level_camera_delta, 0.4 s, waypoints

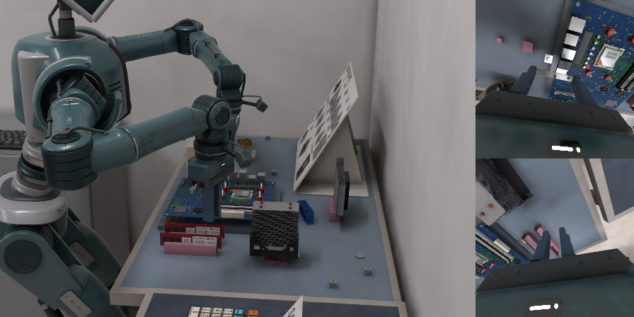R -50 585 1339, 0 100 0, -44 -1 -90, 19. L -21 614 1769, 0 100 0, -10 0 -99, 71. Base. Camera 708, 0 33 94, 100 0 0

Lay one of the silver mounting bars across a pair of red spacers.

R500500500500500500500 L491507405499500500491 B500500500
